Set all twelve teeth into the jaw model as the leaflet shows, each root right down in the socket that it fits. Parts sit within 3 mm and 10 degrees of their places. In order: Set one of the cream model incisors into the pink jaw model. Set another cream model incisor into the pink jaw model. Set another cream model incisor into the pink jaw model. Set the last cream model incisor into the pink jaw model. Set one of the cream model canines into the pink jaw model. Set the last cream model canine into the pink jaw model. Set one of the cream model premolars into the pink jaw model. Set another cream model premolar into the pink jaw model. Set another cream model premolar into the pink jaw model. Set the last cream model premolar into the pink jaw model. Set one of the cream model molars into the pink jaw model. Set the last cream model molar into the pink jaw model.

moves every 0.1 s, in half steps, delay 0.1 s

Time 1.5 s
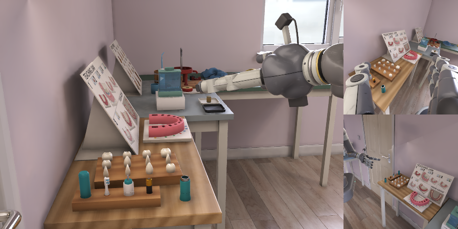C516 R531533437444524579581495558152t500408676i530590678m500590678r470590678e606439431

hold
B503500505
B512500518
B523501535
B533501550
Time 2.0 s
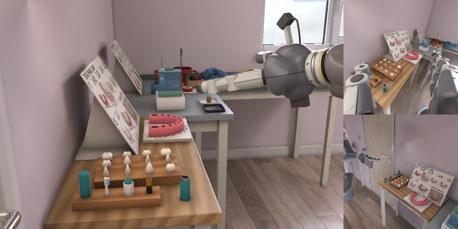C516 R531533434441524577579495561152t500408676i530590678m500590678r470590678e606439431

R499500498 B539502559
B542503565
B541503564
B538502556
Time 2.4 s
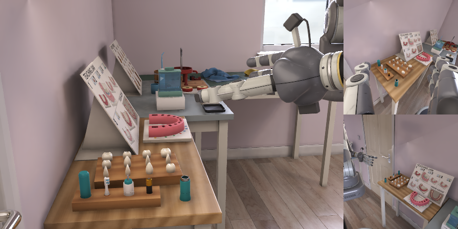C516 R526533418428524565566495575152t500408676i530590678m500590678r470590678e601439429

B530501545
B520501531
B509500514
R502500502
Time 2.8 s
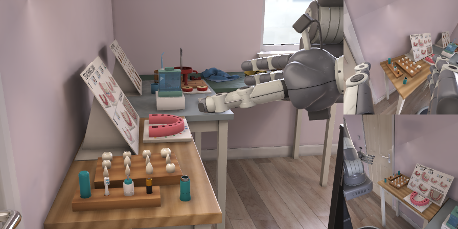C516 R525533408421524556557495582152t500408676i530590678m500590678r470590678e598439428

R498500504
hold
hold
hold
hold
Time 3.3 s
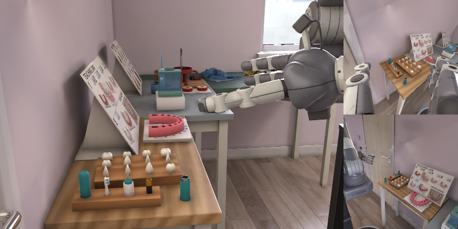C516 R524533408421524556557495582152t500408676i530590678m500590678r470590678e597439428

Ri500505498r500505498
Ri500516492r500516492
Ri500522488r500522488
Ri500523486r500523486
Ri500516489r500516489
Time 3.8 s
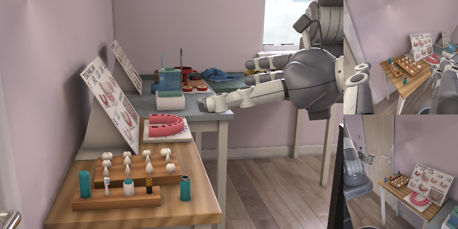C516 R524533408421524556557495582152t500408676i530604672m500590678r470604672e597439428

Ri500513490r500513490
hold
hold
R493506509500504498500t500503500i500502498m500497500r500502498
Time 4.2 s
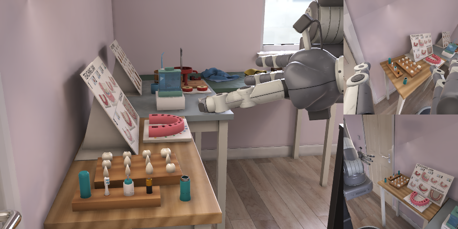C516 R524533408421524556557495582152t500407676i530623659m500590678r470623659e597439428

R486510518499506494500t500512500m500489500
R488508514m500489500
Rt500510499m500490499
Rt500508499m500490499
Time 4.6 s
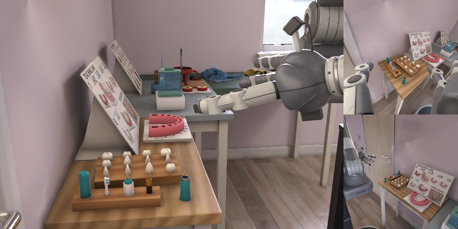C516 R522535411423526558559494581140t500417677i530624657m500580679r470624657e595439428

Rt500507500m500489500
Rt500507500m500488500
Rt500507500m500488500
Rt500507500m500488500
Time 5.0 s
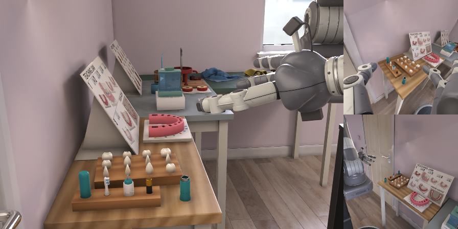C516 R522535411423526558559494581119t500425676i530625657m500567678r470625657e595439428

Rt500508500m500488500
R498500502t500508499m500488500
R495502507500502498500t500509500m500488500
R490508513499506494500t500509500m500488500
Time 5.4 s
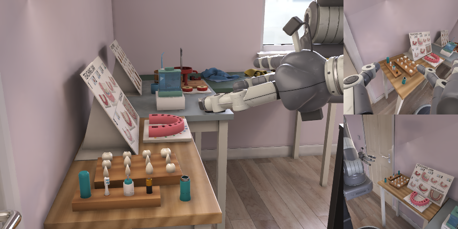C516 R522535411423526558559494581096t500434676i530625657m500553678r470625657e595439428

R483514522497508492500t500510500m500488500
R476518531497510490500t500510500m500488500
R473522540497512488500t500510500m500488500
R469528546494516485500t500511500m500488500e469496510
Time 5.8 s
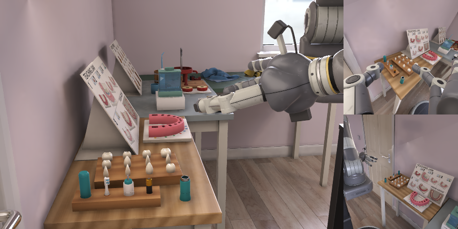C516 R519538416428531562563492577071t500444676i530625657m500538678r470625657e591439429

R466532552492518483500t500511500m500488500e465496512
R465536559490520481500t500512500m500489500e458494519
R466540565487522479500t500512500m500495500e453494524
R466540567485524480500t500512500m500495500e451494526
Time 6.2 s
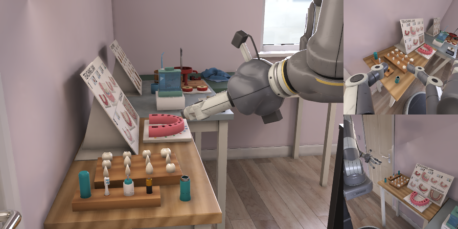C516 R512545427441542569572487569045t500456676i530625657m500524678r470625657e583438432

R468542566482524482500t500513500e449492530
R470542568480524482500t500513500m500498500e450492534
R474542568478526483500t500503499m500498499e450492536
R476542565476526485500t500507497i500497503m500487495r500497503e451492540
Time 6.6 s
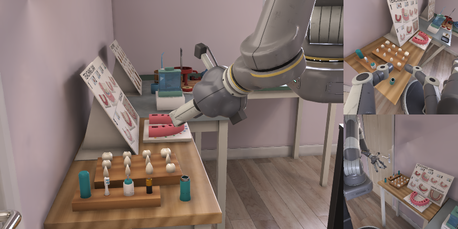C516 R505555442461557572581485556026t500470676i530625657m500520678r470625657e572437438

R477538561476526487500t500506500i500501500m500501500r500501500e455492542
R479534559474526489500t500508498i500498502m500492497r500498502e457492544
R478532555475526493500t500514496i500495504m500483493r500495504e461492543
R480530551475524495500t500501501i500500499m500505502r500500499e465494543
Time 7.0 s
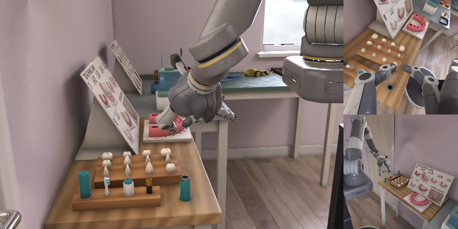C516 R501564455482573566590485541014t500477675i530624657m500515676r470624657e562436446

R479526545475522497500i500505496r500505496e469494542
R481522541478522499500
R484518536480520500500i500506495
R486516532484516502500i500504496
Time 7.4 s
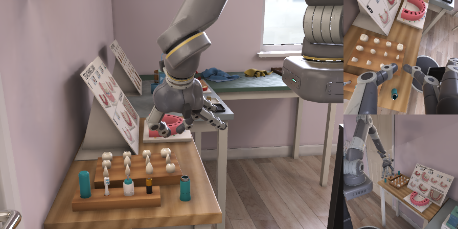C516 R497571465494583555596489527015t500480675i530621660m500518678r470621660e555435455

R485512528486514502500r500503497
R487508522488512501500i500501499
R490506515492508503500
R495504509494504503500e500498502
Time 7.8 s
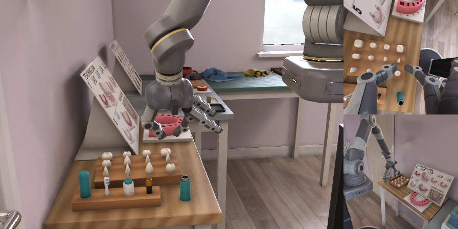C516 R494574471499589546598492516017t500479676i530625657m500519678r470623659e551434461

R498500504e502498500
hold
hold
hold
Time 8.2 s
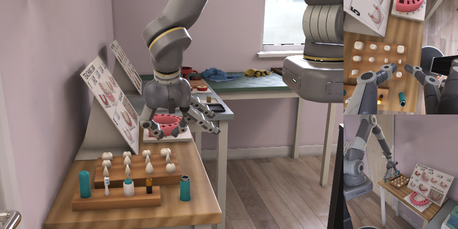C516 R493574472499590544599494515017t500479676i530625657m500519678r470622659e551434462

R502504502
R501518508
R500534516
R498542518
